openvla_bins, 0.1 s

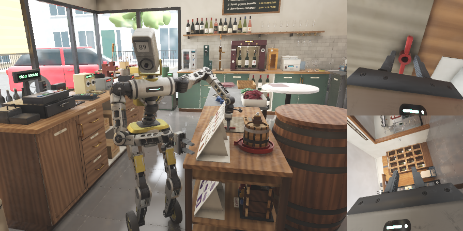R 90 166 1212, 59 21 -78, 3 96 28, 35. L 418 90 1848, 2 96 28, -28 28 -92, 49. Base. Camera 645, -2 -96 -28

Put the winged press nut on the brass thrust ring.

128 128 128 128 128 128 80 128 127 128 128 128 128 20 128 128 128
